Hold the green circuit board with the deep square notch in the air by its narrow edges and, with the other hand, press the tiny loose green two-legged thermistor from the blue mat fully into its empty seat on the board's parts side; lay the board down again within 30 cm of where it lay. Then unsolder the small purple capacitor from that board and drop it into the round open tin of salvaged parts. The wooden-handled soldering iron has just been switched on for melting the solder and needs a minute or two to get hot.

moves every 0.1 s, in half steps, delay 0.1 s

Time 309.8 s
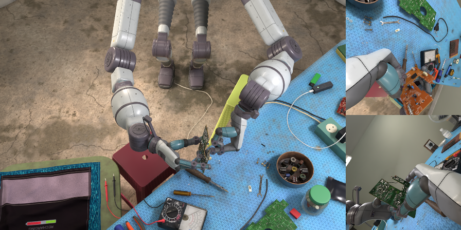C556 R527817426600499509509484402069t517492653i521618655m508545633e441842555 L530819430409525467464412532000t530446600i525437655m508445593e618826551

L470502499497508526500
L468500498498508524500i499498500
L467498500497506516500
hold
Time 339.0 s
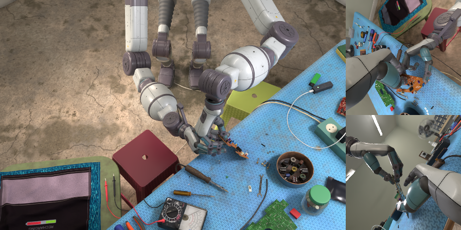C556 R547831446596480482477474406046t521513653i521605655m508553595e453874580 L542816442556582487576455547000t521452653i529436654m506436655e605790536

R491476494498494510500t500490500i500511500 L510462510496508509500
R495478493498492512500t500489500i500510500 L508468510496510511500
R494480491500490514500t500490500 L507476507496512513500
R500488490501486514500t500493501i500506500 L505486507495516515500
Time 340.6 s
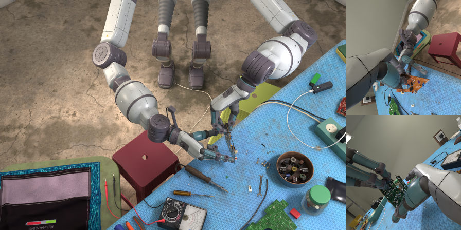C556 R546824438597519516520482404086t521486652i521629653m508554593e431831551 L545804444510590459599497517000t521452653i529436654m506436655e627801548

hold
hold
hold
R502498500
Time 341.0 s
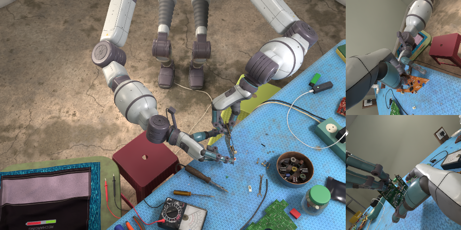C556 R546824437596520517521484404086t521486652i521629653m508554593e431830551 L545804445507590458599499515000t521452653i529436654m506436655e627802548

hold
hold
hold
hold
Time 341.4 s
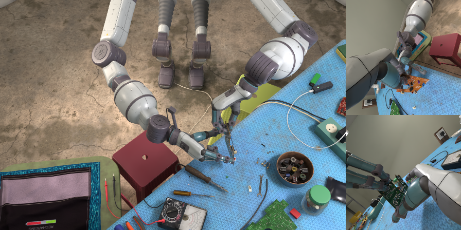C556 R546824437596520517521484404086t521486652i521629653m508554593e431830551 L545804445507590458599499515000t521452653i529436654m506436655e627802548

hold
hold
hold
hold
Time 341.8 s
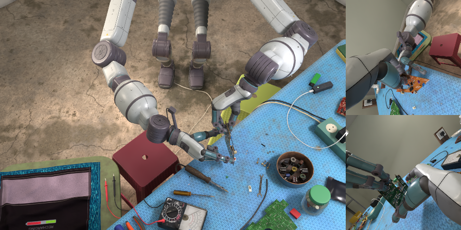C556 R546824437596520517521484404086t521486652i521629653m508554593e431830551 L545804445507590458599499515000t521452653i529436654m506436655e627802548

hold
hold
hold
hold
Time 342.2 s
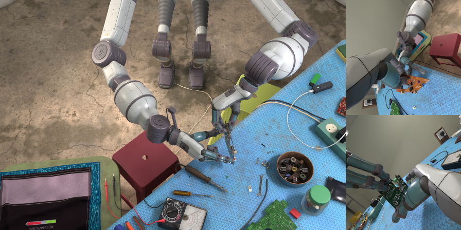C556 R546824437596520517521484404086t521486652i521629653m508554593e431830551 L545804445507590458599499515000t521452653i529436654m506436655e627802548

hold
hold
hold
hold
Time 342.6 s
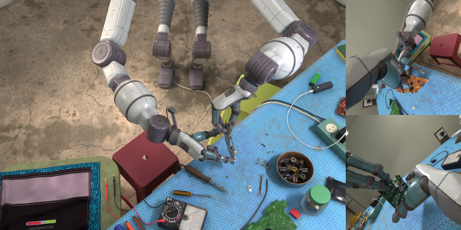C556 R546824437596520517521484404086t521486652i521629653m508554593e431830551 L545804445507590458599499515000t521452653i529436654m506436655e627802548

hold
hold
R508506499501498506500
R516512499502494511500
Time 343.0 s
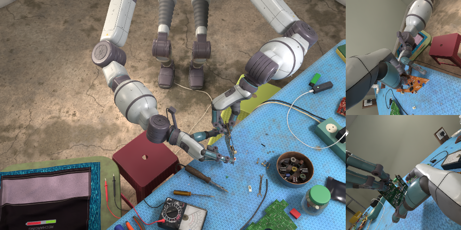C556 R546824437596520517521484404086t521486652i521629653m508554593e431829550 L545804445508590458599499515000t521452653i529436654m506436655e627802548

R522512502501494508500
R520510504
R514506502500500502500 L500500500
R512502502
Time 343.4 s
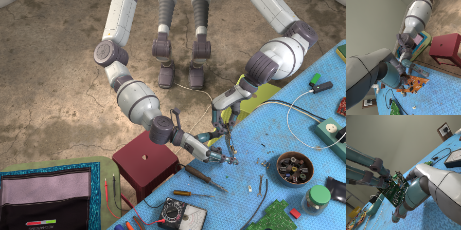C556 R550827438595525520525485404086t521486652i521629653m508554593e434828549 L545804445508590458599499515000t521452653i529436654m506436655e627802548

R509502504
R508502503
R504502501
hold
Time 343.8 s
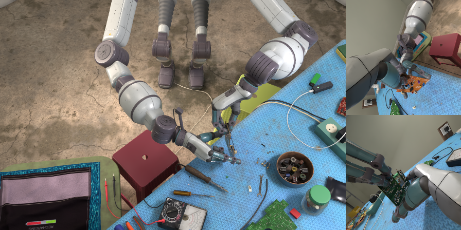C556 R552827438595525520525485404086t521486652i521629653m508554593e434828549 L545804445508590458599499515000t521452653i529436654m506436655e627802548

hold
hold
hold
hold
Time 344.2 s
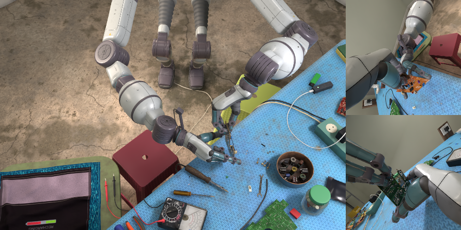C556 R552827438595525520525485404086t521486652i521629653m508554593e434828549 L545804445508590458599499515000t521452653i529436654m506436655e627802548

hold
hold
hold
hold
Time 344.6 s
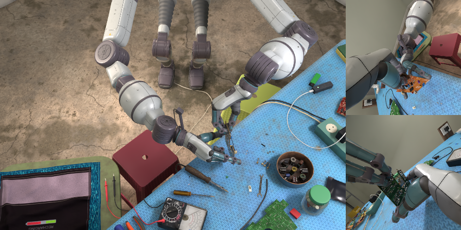C556 R552827438595525520525485404086t521486652i521629653m508554593e434828549 L545804445508590458599499515000t521452653i529436654m506436655e627802548

hold
hold
hold
hold
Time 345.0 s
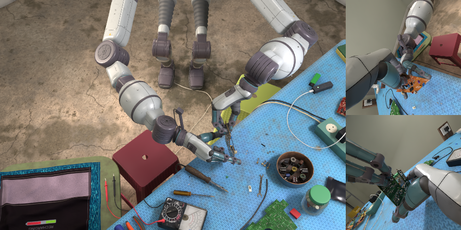C556 R552827438595525520525485404086t521486652i521629653m508554593e434828549 L545804445508590458599499515000t521452653i529436654m506436655e627802548

hold
hold
hold
hold
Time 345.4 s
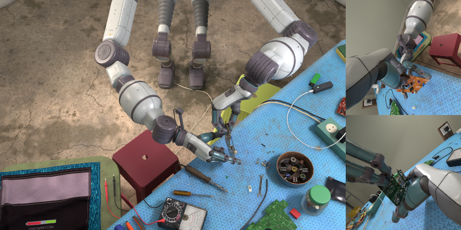C556 R552827438595525520525486404086t521486652i521629653m508554593e434828549 L545804445508590458599499515000t521452653i529436654m506436655e627802548

hold
hold
hold
hold
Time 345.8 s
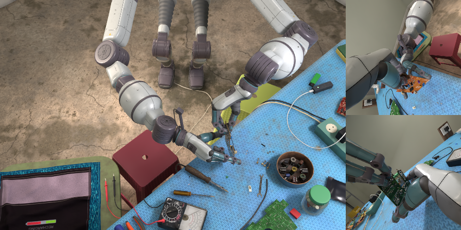C556 R552827438595525520525486404086t521486652i521629653m508554593e434828549 L545804445508590458599499515000t521452653i529436654m506436655e627802548

R500500502t500503501i500492502 Lt503470487m501509496
R499500504t500506501i500488502
Rt500506501i500494501
Ri500498501 Lm500510495
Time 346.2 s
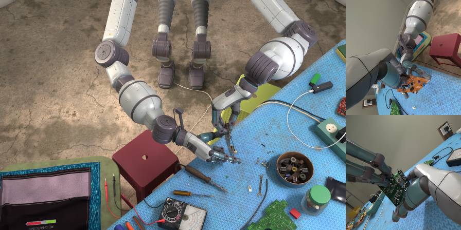C556 R552827439595525520524486404078t522491653i521622654m508554593e434828549 L545804445508590458599499515000t521452653i529436654m507435655e627802548

Rt500512503i501486503m500500498
Rt500524504i502471503m500499496 L500500498
Rt501534504i503462502
Rt500534503m500500496
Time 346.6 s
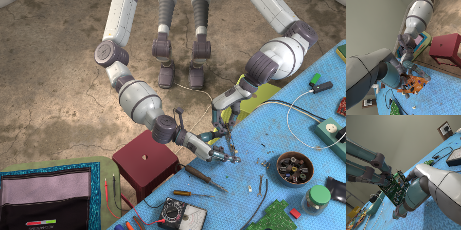C556 R552827438595525520524486404073t522493654i521619655m508554590e434828549 L545804445508590458599499515000t521452653i528436654m505436655e627801548

Rm500500496
Rt499533503m500500496
Rm500500496
hold
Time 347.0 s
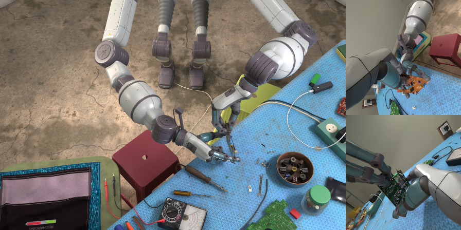C556 R552827438595525521525486404073t522494654i521619655m508554585e434827549 L545804445508590458599499515000t521452653i528436654m505436655e627801548

R500500500500500500500m500500496
hold
Rm500500497
Rm500501498
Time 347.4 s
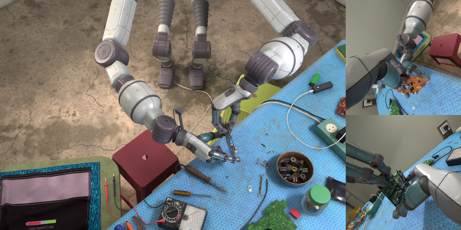C556 R552827438594525521525487404073t522494654i521619655m508554581e434827549 L545804445508590458599499515000t521452653i528436654m505436655e627801548

R500500500500500500500
Rm500502498
hold
hold
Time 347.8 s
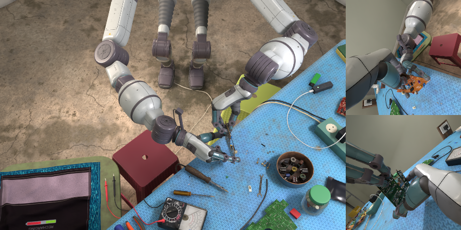C556 R552827438594525521525488404074t521493654i521619655m508556579e434827549 L545804445508590458599499515000t521452653i528436654m505436655e627801548

Rt500532503i502468501
R502500502498500500500t500515503i501485502
R502500502496500499500t499500500i500500501
Rt500501500i500501500
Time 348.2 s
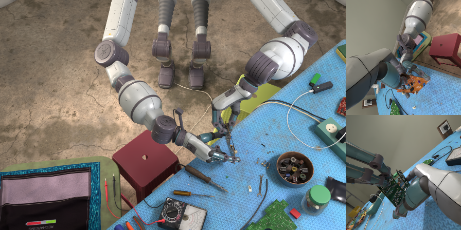C556 R552827438594525521525487404076t522492654i521621655m508556578e434827549 L545804445508590458599499515000t521452653i528436654m505436655e627801548

Rt500501500
Rt500500501i500498500
Rt500499500i501499501
Rt500497499i501501501
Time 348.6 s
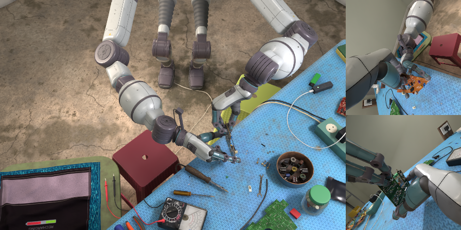C556 R552827438594525521525486404079t522490653i521623654m508556578e434828549 L545804445508590458599499515000t521452653i528436654m505436655e627801548

Rt500497499i501501500
hold
Rt499500500
Rt500502501
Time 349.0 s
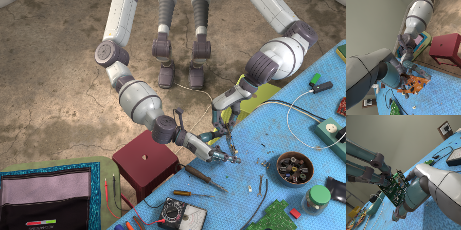C556 R552827438595525521525486404082t522488652i522625654m508556578e434828549 L545804444508590458599499515000t521452653i528436654m505436655e627801548

Ri500499501
Rt500502501i500498501
Ri500496501
Ri501494501
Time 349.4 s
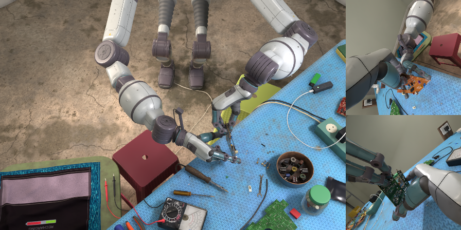C556 R552827438595525521525486404081t522490653i521625654m508556578e434828549 L545804444508590458599499515000t521452653i528436654m505436655e627801548

hold
Ri501495501
Rt500501500i501494501
Ri501493502
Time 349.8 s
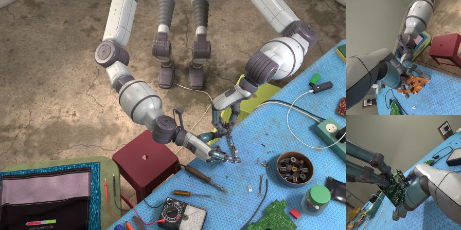C556 R552828438595525521525486404079t522490653i522622654m508556578e434828549 L545804445508590458599499515000t521452653i528436654m505436655e627801548

Ri501492502
Rt500502501i501491502
Ri500490502
Ri500490502
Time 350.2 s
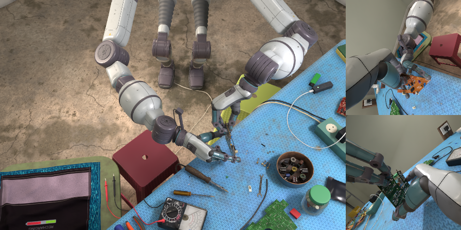C556 R552828438595525521525486404079t522489653i522619655m508556578e434828549 L545804445508590458599499515000t521452653i528436654m505436655e627801548

Rt499504501i501489502
Rt499505501
Rt499506501i502489502
hold
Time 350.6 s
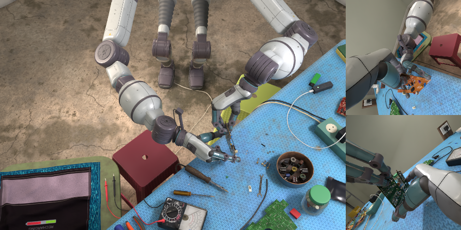C556 R552828438595525521525486404079t522488652i521618656m508556578e434828549 L545804445508590458599499515000t521452653i528436654m505436655e627801548

Rt498507502i501489502
Ri501489502
Rt498508502
Rt498509502
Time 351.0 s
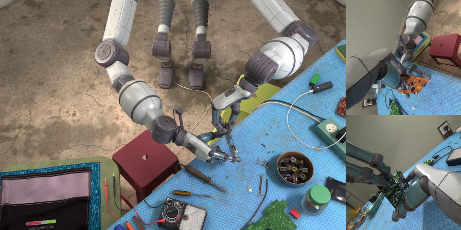C556 R552828438595525521525487404079t522488652i521618656m508556578e434828549 L545804445508590458599499515000t521452653i528436654m505436655e627801548

Lt502470487m501509495
Rt498509502i502488502
hold
Rt498510501
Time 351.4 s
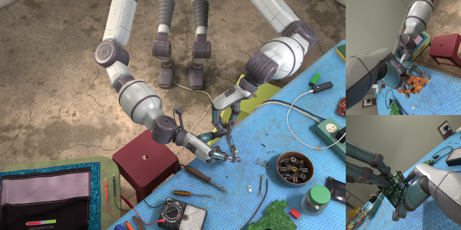C556 R552828438595525521525487404078t522489653i522618656m508556578e434827549 L545804445508590458599499515000t521452653i528436654m505436655e627801548

hold
Rt498508501
Rt498507501
hold
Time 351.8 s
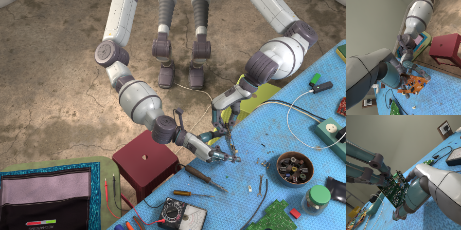C556 R552827438595525521525487404077t521490652i522618656m508556578e434827549 L545804445508590458599499515000t521452653i528435654m505436655e627801548

hold
hold
hold
Ri501488502
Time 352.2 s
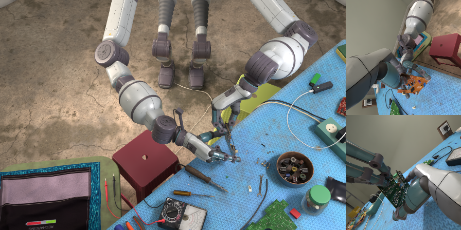C556 R552828438595525521524487404078t521489652i522618656m508556578e434827549 L545804445508590458599499515000t521452653i528435654m505436655e627801548

hold
hold
hold
Rt499507501
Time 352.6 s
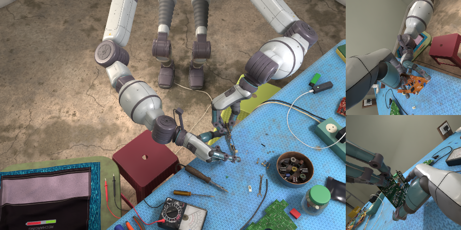C556 R552828438595525521524487404078t521489652i522618656m508556578e434827549 L545804445508590458599499515000t521452653i528435654m505436655e627801548

hold
hold
hold
Rt499507502
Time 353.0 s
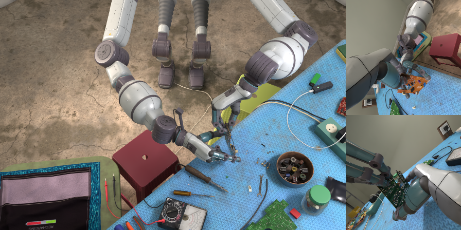C556 R552828438595525521524487404077t521490652i522618656m508556578e434828549 L545804445508590458599499515000t521452653i528435654m505436655e627801548

hold
R502498500
Rt499507501
hold
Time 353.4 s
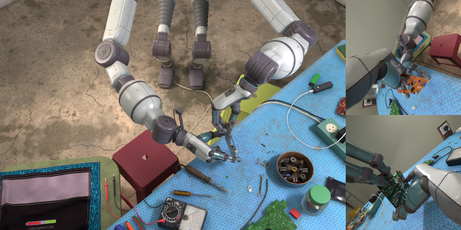C556 R552827438595525521525487404078t521489652i522618656m508556578e435827549 L545804445508590458599499515000t521452653i528435654m505436655e627801548

hold
R500500502
hold
hold
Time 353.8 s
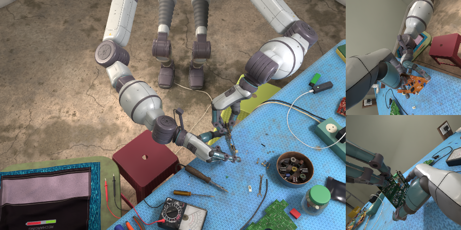C556 R552827438595525521524486404078t521489652i522618656m508556578e435827549 L545804445508590458599499515000t521452653i528435654m505436655e627801548

hold
hold
hold
hold
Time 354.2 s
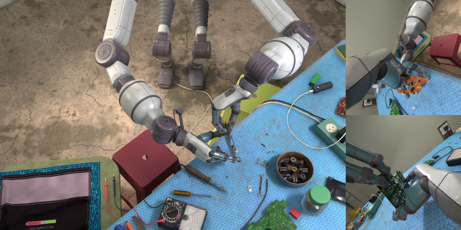C556 R552827438595525521524486404078t521489652i522618656m508556578e435827549 L545804445508590458599499515000t521452653i528435654m505436655e627801548

hold
hold
hold
hold
